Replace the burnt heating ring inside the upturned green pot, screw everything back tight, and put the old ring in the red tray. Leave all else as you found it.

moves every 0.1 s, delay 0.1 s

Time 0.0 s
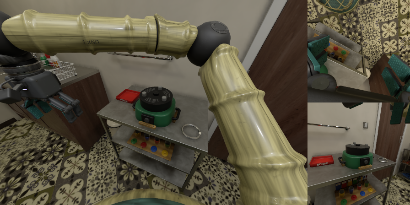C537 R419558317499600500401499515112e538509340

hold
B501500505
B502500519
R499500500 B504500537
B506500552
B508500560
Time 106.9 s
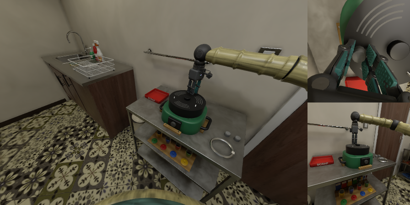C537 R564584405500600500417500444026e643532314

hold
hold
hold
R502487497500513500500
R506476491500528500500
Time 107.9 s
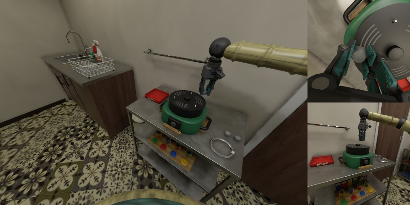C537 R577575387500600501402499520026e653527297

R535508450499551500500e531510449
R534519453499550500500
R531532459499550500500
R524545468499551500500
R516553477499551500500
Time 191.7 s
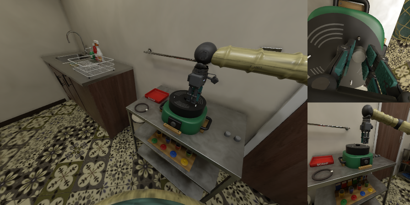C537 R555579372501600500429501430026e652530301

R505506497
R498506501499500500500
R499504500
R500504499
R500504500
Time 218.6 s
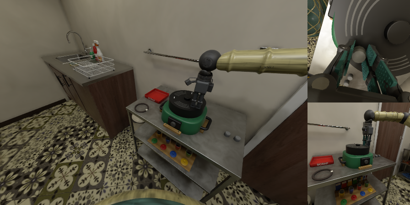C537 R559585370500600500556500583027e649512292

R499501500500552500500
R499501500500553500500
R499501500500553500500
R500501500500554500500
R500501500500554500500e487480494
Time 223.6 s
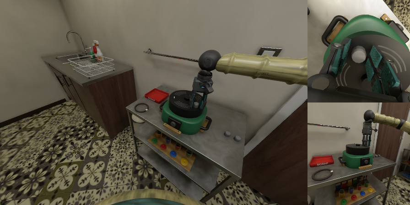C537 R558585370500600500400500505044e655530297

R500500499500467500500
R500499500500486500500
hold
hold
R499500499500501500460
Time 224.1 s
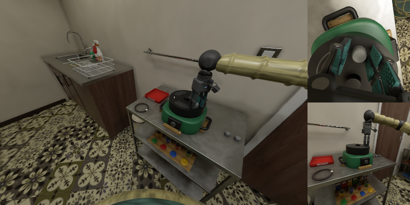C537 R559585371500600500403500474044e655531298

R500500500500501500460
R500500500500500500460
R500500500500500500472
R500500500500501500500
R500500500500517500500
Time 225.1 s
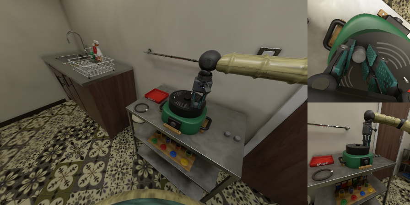C537 R559585371500600500412500548027e654527297

R499500500500553499500e496488496
R499500500500553499500
R499500500500553499500
R499500500500552499500
R499500500500553499500
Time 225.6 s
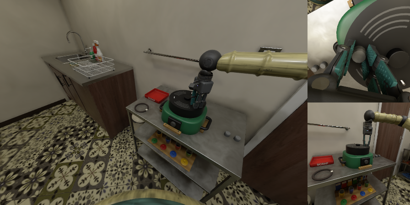C537 R559585370500600500490500600027e652520294

R498500500500554500500
R498500501500555500500e493486497
R499501501500555500500
R499501501500556500500
R499501501500556500500
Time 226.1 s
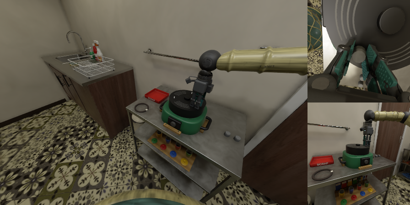C537 R559585370500600500578500563027e649512291

R499501501500556500500
R499501501500557500500
R499501501500557499500
R499500500500557499500e486478494
R499500500500556499500
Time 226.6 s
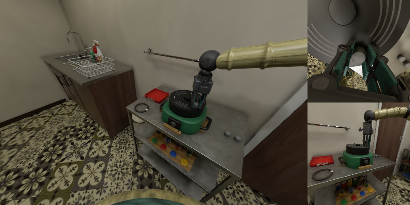C537 R559585370500600500594500466026e643501288

R500500500500557499500
R500500500500558499500
R500500500500550499500
R501500501500530499500
R502500501500513499500
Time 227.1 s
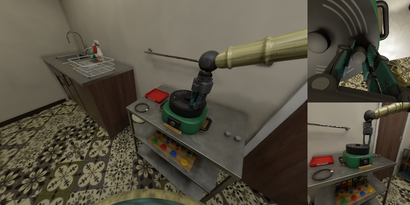C537 R559586370499600500531500405027e634489284

hold
hold
R502499501500516499500
R502499501500528499500
R502499501500522499500
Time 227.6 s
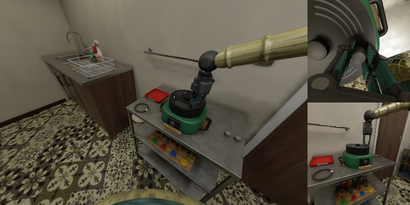C537 R558586370500600500512500401026e631486283

hold
hold
R502499501500502500520
hold
hold
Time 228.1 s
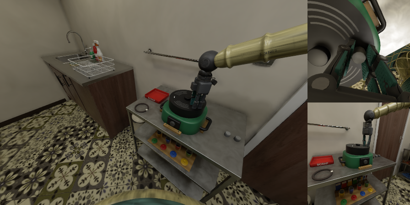C537 R559586370500600500500500400031e629483283

hold
R499497500500499500500
R503481498500492500500
R510467495500483500500e517506484
R528474487500469500500e536520477
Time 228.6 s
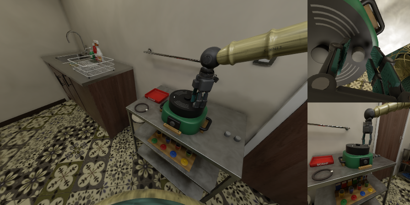C537 R560580370500600500508500400046e630483281

R546491480500457500497e552535470
R555500477500453500500e555543467
R555501476500453500500
R553505477500453499500
R551513478499453499500
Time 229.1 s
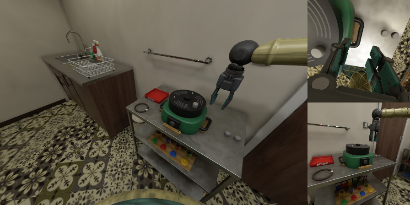C537 R585576359499600501577501436043e655501264

R546525480499453499500
R540538483500451499500
R530548487500451499500
R519556491499450499500
R510557495500449499500
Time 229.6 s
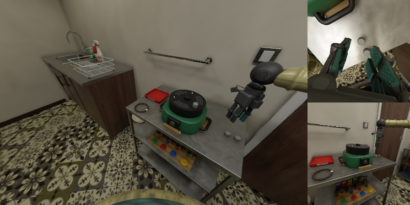C537 R606594350500600500598500521043e673528250

R504551498500448500500
R500536499500459500500
R499517500500479500500
R499503500
hold
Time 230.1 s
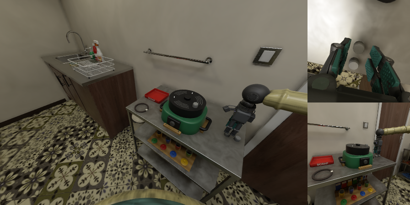C537 R608614349500600500564500577043e676539251

R499500499500500500500
R499500500
hold
hold
R500513500500513500500
R501525500500525499500e501507505
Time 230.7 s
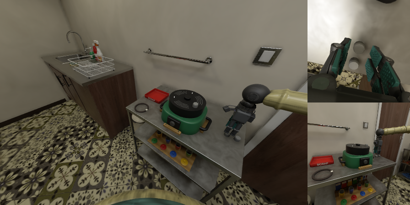C537 R608614349500600500563500577043e676539251

R501524501500519499500
R500517500500507500460
R499508500501501500460
R499502500501500500460
R499499500500500500471
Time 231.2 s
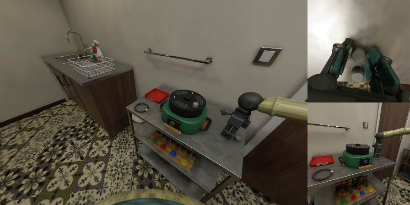C537 R609624349500600500580500559029e677541253

hold
hold
hold
R500485500
R500468500500497500500
R498452500500481500500
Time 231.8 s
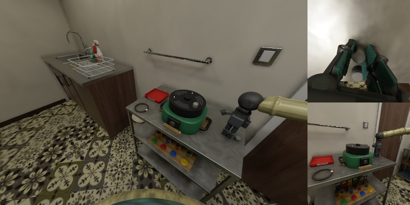C537 R609621349500600500580500559026e677541252

R496442501500463500500
R490438505500453500500
R483440509499451500500
R471446516499449500500
R459457522500449500500e479469536
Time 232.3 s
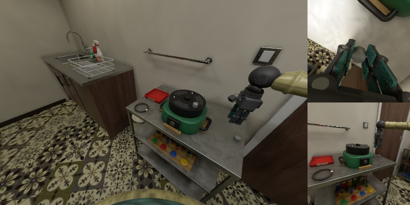C537 R605591351500600501528500596026e674531252

R451472527500450500500e475472545
R446483530500449500500e471475551
R443493531500449500500
R442499531500449501500
R442502531500450501500
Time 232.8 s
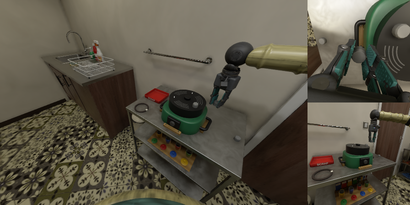C537 R579577365501600500438501578026e660516276

R442502532501450501500
R441502532501449501500
R442502532500449501500
R443502531500449500500
R444502530501449501500
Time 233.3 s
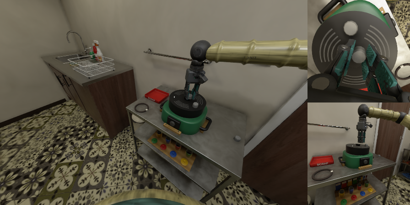C537 R548577382500600499400500494026e640514305

R452502526501450501500
R462502521501453501500
R480502512501471501500
R493501504
hold
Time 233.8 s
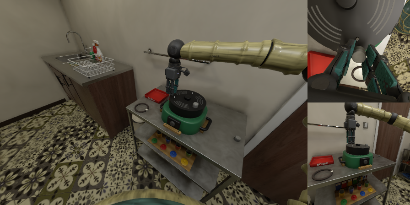C537 R526578394500600500436500423026e624519324

R500500499500500500500
R500501500
R502501499e502504501
R512502496e511509497
R520504493e519515494
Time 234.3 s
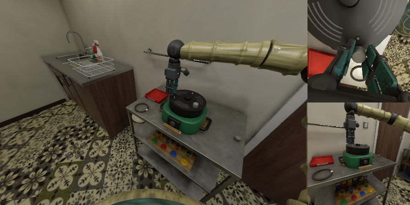C537 R526578394500600500437500422026e624520324

R515505495e515514496
R505506498
R499506500
R499505500
R500504500
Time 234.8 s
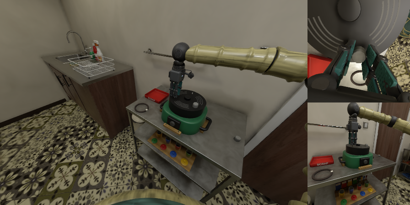C537 R532581392500600500437500422026e630525322

R500504500
R499503500
R499502500
R500501500
R500501500
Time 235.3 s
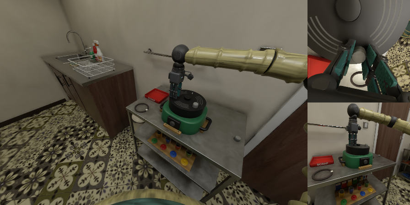C537 R531583392500600500437500422026e630526323

hold
hold
R500502500
R500504500500504500500
R500503500500522500500
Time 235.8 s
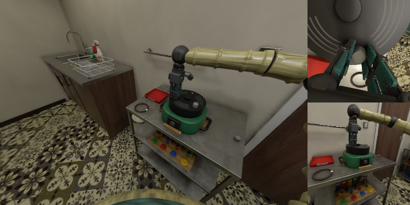C537 R532584393500600500435500424026e630527323

R500502500500542499500
R500502500500551499500
R500502500500552500500
R500502500500553500500
R500502500500554500500
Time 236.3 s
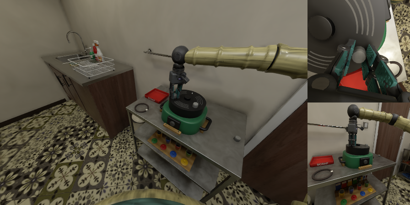C537 R532584393500600500400500493026e629520321

R500502500500553500500
R500502500500552500500
R500502500500553500500
R500502500500553500500
R500502500500553500500
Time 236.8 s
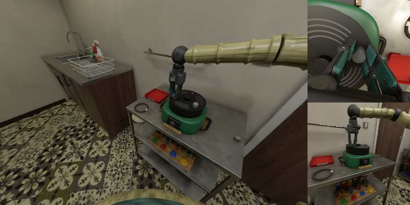C537 R532584393500600500440500580026e625511317

R500502500500554500500
R500502500500556500500
R500502500500555500500
R500502500500555500500
R500502500500556499500e480473490
